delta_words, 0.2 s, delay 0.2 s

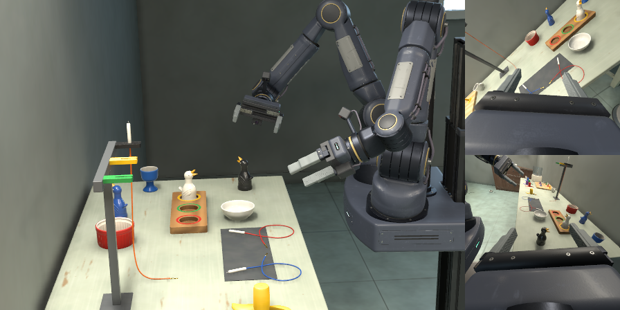R 52 556 2117, -17 19 -97, -96 -26 12, 110. L 140 549 1622, -88 46 13, 40 56 73, 87. Camera 715, -1 29 96, 100 3 0

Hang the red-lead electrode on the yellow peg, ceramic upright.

R right 0 L left 26 down 11 away 10 tipnear 15 cw 9 tipright 2 close 8
